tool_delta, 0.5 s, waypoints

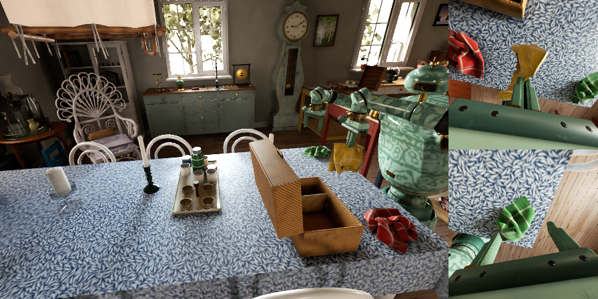R 551 492 1283, -1 100 1, -59 -1 81, 90. L 565 427 884, -1 100 0, -13 -1 99, 2. Base. Camera 683, -1 44 90, 100 3 0

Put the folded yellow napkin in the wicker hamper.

R501500500 L501499500500500500498 B535567405
